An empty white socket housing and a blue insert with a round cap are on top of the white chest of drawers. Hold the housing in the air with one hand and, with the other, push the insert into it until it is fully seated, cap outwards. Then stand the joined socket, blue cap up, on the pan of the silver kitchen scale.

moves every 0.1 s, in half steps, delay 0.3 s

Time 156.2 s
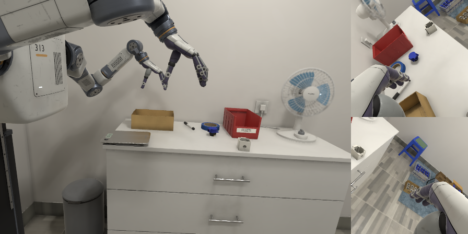C514 R506515418500600500600500500096t515488623i521606624m504606625r487607622l472604602e475477335 L474534527500600500400500500096t515512623i521394624m504394625r487393622l472396602e388538537

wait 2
Li501500500r500511501l500502501
Li502500500m501500500r500542494l502524507
Li502500500m502500500r502563467l506554496
Lr503551448l507561468
Ll505539455
Ll501511465
Ll500500486
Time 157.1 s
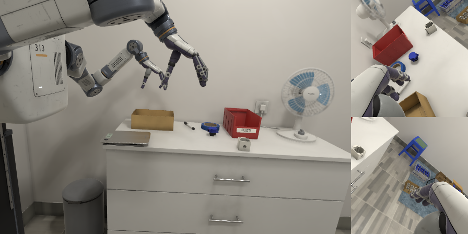C514 R506515418500600500600500500096t515488623i521606624m504606625r487607622l472604602e475477335 L474534527500600500400500500096t515512623i523395624m505394625r488450603l476437606e388538537

Lt500499500i501501500m500501500r500499495l500499493
L514502500500498497500t500488501i500508501m500512500
L537506499499492494500i500508501
L566512497498486489500t500493501i500507501m500505500
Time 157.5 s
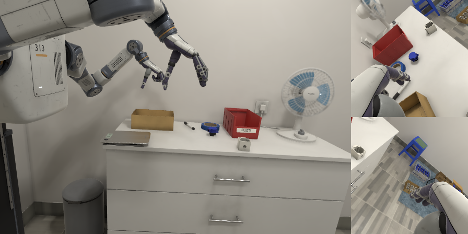C514 R506515418500600500600500500096t515488623i521606624m504606625r487607622l472604602e475477335 L474534527500600500400500500096t515512623i523395624m506394625r490461570l478462563e388538537

L587518495496480485500i500501500m501500500
L605524490495472479500t500493501i500504501m500503500r500500499
L616526484491464474500t500499500i500501500m501500500r500500499
L615528478489460470500t500492501i500504501m500504500r500500499
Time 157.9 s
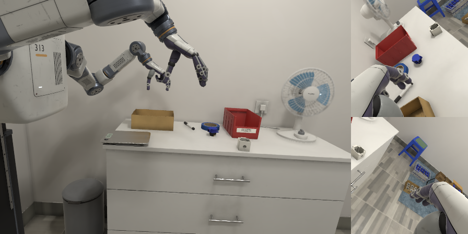C514 R506515418500600500600500500096t515488623i521606624m504606625r487607622l472604602e475477335 L483535527505600499400505493083t515502624i523403626m506404625r490460566l478461559e391534539

L607530477488462472500t500502500i500499500m500501500r500500501
L603532475486462471500t500494500i500501500m500505500r500500499e564518489
L606534472481458467500t500489500i500505500m500507500r500500497l501500497
L615542461476454464500t500485500i500507501m500507500
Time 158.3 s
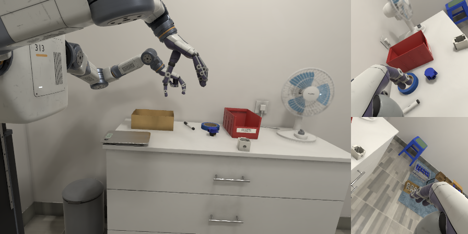C514 R506515418500600500600500500096t515488623i521606624m504606625r487607622l472604602e475477335 L507541523522597496407520468076t515497625i523406626m507406625r490460565l478461559e400526542

L618546454472452463500t500508499i500499499m500496500r500500501l500500501
L617550448468454463500l500500502
L611554443465454463500
L606560440461456465500r500500501l500500501e582580369
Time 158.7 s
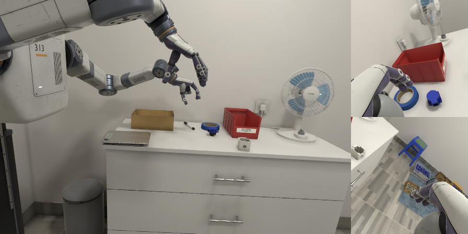C514 R506515418500600500600500500096t515488623i521606624m504606625r487607622l472604602e475477335 L529548517544589493427531439059t515486625i523411627m506413625r490460563l479461557e419546529

L600564438460460467500e572560370
L595568435460462467500e565544370
L580570434462468471500
L566568437466474476500
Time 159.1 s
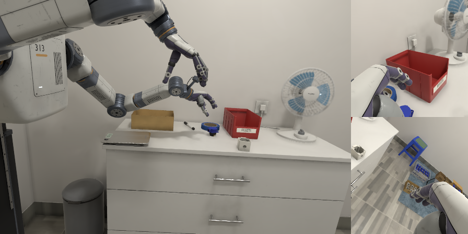C514 R506515418500600500600500500096t515488623i521606624m504606625r487607622l472604602e475477335 L553558506567573489457526413079t515500624i523406625m507406625r490460566l479461559e435562504

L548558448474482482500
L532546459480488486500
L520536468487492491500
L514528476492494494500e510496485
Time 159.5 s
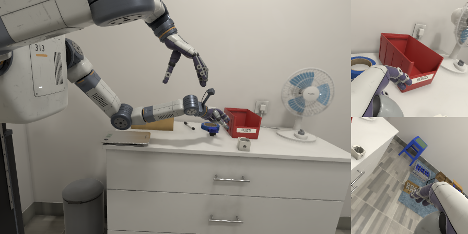C514 R506515418500600500600500500096t515488623i521606624m504606625r487607622l472604602e475477335 L569571493582556487479508403079t515500624i523406625m507406625r490460566l478461560e445566483

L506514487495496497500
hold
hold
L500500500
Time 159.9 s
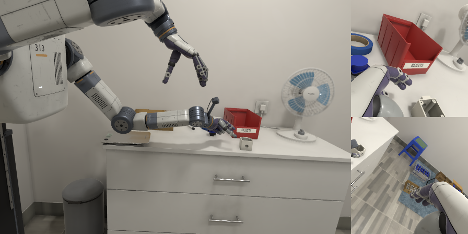C514 R506515418500600500600500500096t515488623i521606624m504606625r487607622l472604602e475477335 L573578487586550487485501401079t515500624i523406625m507406625r490460566l478461560e447566478

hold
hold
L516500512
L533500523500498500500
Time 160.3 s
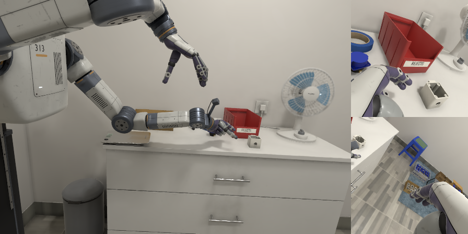C514 R506515418500600500600500500096t515488623i521606624m504606625r487607622l472604602e475477335 L573578487586550487485500401079t515500624i523406625m507406625r490460566l478461560e447566478

L552498537500494500500
L563500542500494500500
L558498539500494500500
L546500532
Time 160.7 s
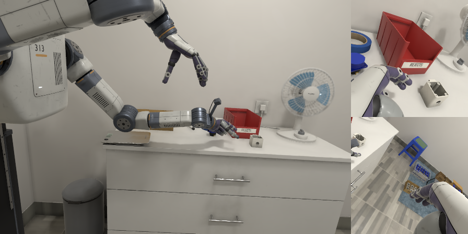C514 R506515418500600500600500500096t515488623i521606624m504606625r487607622l472604602e475477335 L578578490586550488486500401079t515500624i523406625m507406625r490460566l478461560e452562477

L533498523500496500500
L523498519
L513500509
hold
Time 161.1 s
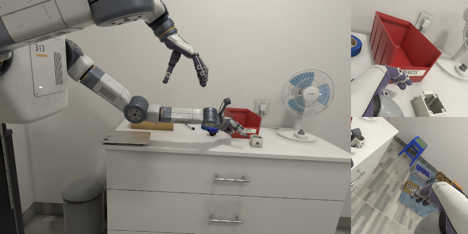C514 R506515418500600500600500500096t515488623i521606624m504606625r487607622l472604602e475477335 L589578498586550491489500401079t515500624i523406625m507406625r490460566l478461560e463549475

hold
hold
L498500503
L497500508499498502500 B500500498
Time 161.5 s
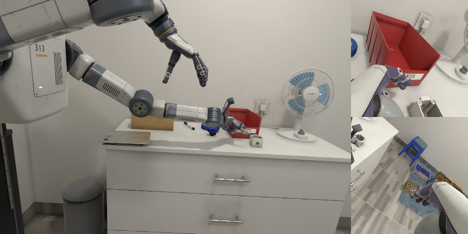C514 R506515418500600500600500500096t515488623i521606624m504606625r487607622l472604602e475477335 L591578500587549492490500400079t515500624i523406625m507406625r490460566l478461560e465546475

L494500515 B500500496
L492498519500496500500 B500500493
L486500527 B500500491
L485500531500496500500 B500500490
L482500539500494500500 B500500488
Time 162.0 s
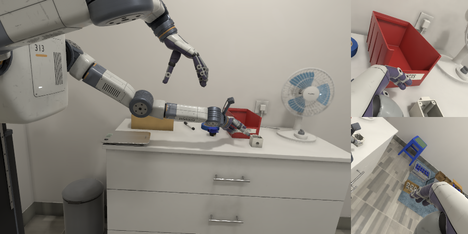C514 R506515417500600500600500499096t515488623i521606624m504606625r487607622l472604602e474477334 L591578500586550492491500400079t515500624i523406625m507406625r490460566l478461560e465547475

L479500544500494500500 B500500486
L475500549500494500500 B500500484
L474500555500492500500 B500500482
L473500559500492500500 B500500481
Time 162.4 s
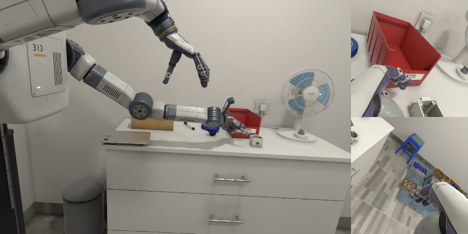C514 R507515412500600500600500495096t515488623i521606624m504606625r487607622l472604602e471477330 L591578500586550492491500400079t515500624i523406625m507406625r490460566l478461560e465550476

L471500563500492500500e476514537 B500500480
L467500567500490500500e474514540 B500500479
L466500569500490500500 B500500478
L466500569500490500500 B500500477
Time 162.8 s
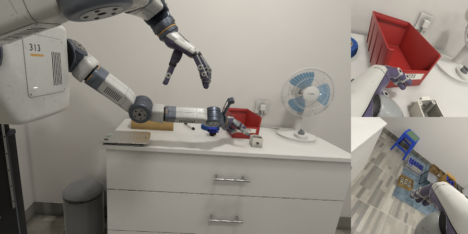C514 R507515405500600500599500489096t515488623i521606624m504606625r487607622l472604602e467477325 L591578500586550492491500400079t515500624i523406625m507406625r490460566l478461560e465554477

L467500572500490500500 B500500476
L465500573500490500500 B500500476
L465500573501490498500 B500500477
L464500572500490500500 B500500476
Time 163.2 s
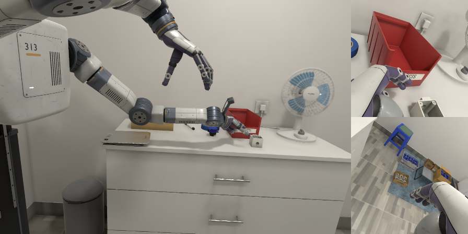C514 R507515395500600500598500483096t515488623i521606624m504606625r487607622l472604602e461477319 L591578500586550492491500400079t515500624i523406625m507406625r490460566l478461560e465557479

L463502574500490500500 B500500476
L465500573500490500500e473506542 B500500476
L468500570500490500500 B500500478
L468498566500490500500 B500500478
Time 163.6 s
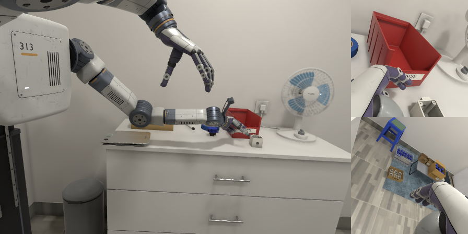C514 R506515386500600500597500475096t515488623i521606624m504606625r487607622l472604602e455477313 L591578500586550492491500400079t515500624i523406625m507406625r490460566l478461560e465559480

L468502563500490500500 B500500479
L472500561500492500500 B500500480
L474500558500492500500 B500500482
L476498552500494500500 B500500484
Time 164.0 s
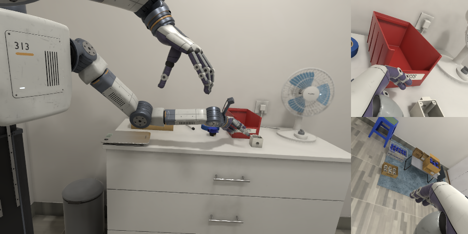C514 R504515378500600500595500469096t515488623i521606624m504606625r487607622l472604602e448477308 L591578500586550492491500400079t515500624i523406625m507406625r490460566l478461560e465560481

L478500546500494500500 B500500485
L481502541500494500500 B500500487
L485500536500494500500 B500500489
L488500528e491498520 B500500491
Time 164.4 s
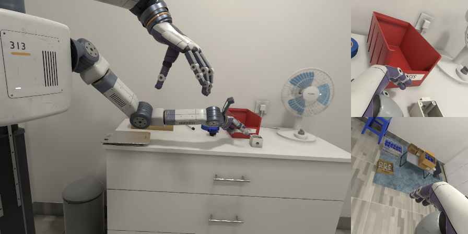C514 R503515371500600500593500464096t515488623i521606624m504606625r487607622l472604602e443477305 L591578500586550492491500400079t515500624i523406625m507406625r490460566l478461560e465561482

L489500522500498500500 B500500492
L491500516500498500500 B500500495
L494500508500498500500 B500500497
hold
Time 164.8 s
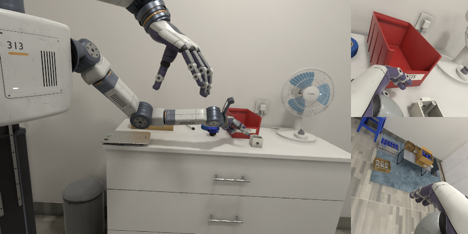C514 R501515367500600500592500462096t515488623i521606624m504606625r487607622l472604602e441477303 L591578500586550492491500400079t515500624i523406625m507406625r490460566l478461560e465561483

hold
hold
L510508500
L518514498
L530522496
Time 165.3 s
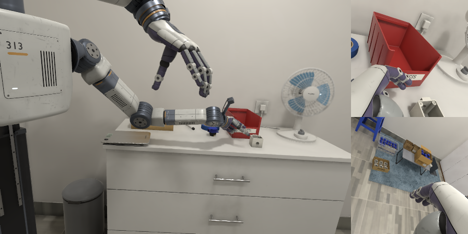C514 R501515367500600500592500461096t515488623i521606624m504606625r487607622l472604602e440477303 L591578500586550492491500400079t515500624i523406625m507406625r490460566l478461560e465561483

L535528495
L538530498
L537528496
L530524496
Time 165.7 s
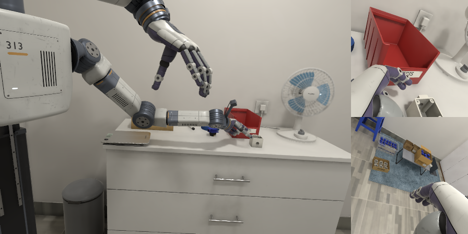C514 R501515367500600500592500461096t515488623i521606624m504606625r487607622l472604602e440477303 L596582500586550492491500400079t515500624i523406625m507406625r490460566l478461560e470559479

L522518496t500494500i500505500m500505500
L516512499
L511510498m500505500
L506506499t500495501i500503501
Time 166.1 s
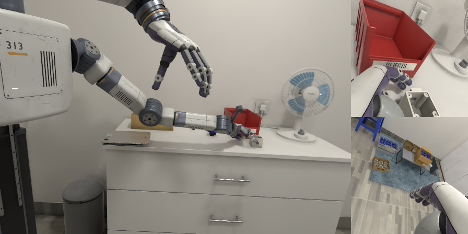C514 R501515367500600500592500461096t515488623i521606624m504606625r487607622l472604602e440477303 L603587499586550492491500400077t515499624i523407625m507407625r490460566l478461560e477554473

Lt499500500i500501500
Lt500501500
hold
hold
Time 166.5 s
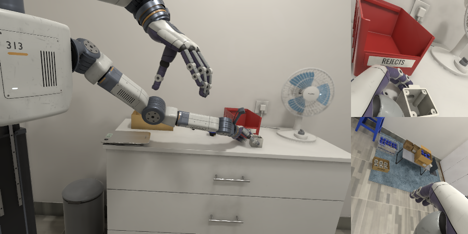C514 R501515367500600500592500461096t515488623i521606624m504606625r487607622l472604602e440477303 L604588499586550492491500400067t515494625i523412625m506412625r490460566l478461560e479552472

Lt500489500i500512500m500512500
Li500513500
Lt500489500i500512500m500512500
Lt500498500i500501500m500500499
Lt501490499i500502500m500502499r500500498l501499498
Lt501483498i499505499m499505498r500500497
